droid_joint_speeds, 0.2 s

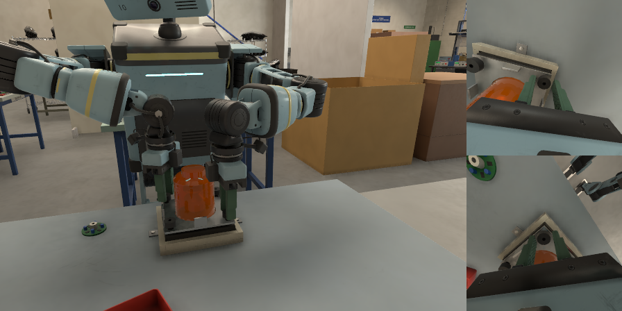R joints 120 23 -111 114 92 -71 -152, 398 -68 72, 0 0 -100, -87 49 0, 33. L joints 101 18 -87 82 -98 89 157, 528 58 73, 0 -1 -100, 100 3 0, 33. Torso joints 458. Base. Camera 1128 -97 404, -91 26 -31, 28 96 -1

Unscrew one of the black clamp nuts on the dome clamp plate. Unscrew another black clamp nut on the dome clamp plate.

[0.06, -0.01, -0.06, 0.00, 0.05, 0.06, 1.67, 0.70, 0.05, 0.00, -0.06, -0.01, 0.06, -0.03, -1.71, 0.70, -0.001, 0.000, 0.000, 0.00]
